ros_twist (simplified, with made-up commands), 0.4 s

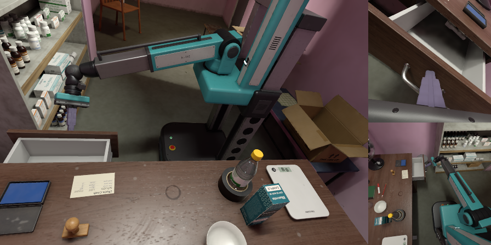R 750 303 106, 0 75 -66, 87 33 37, 0. Camera 471 927 796, -24 -70 -67, -97 15 19

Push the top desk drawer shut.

twist: {linear: {x: 0.002, y: 0.211, z: 0.000}, angular: {x: 0.00, y: 0.00, z: 0.00}}
gripper: {position: 0.000}
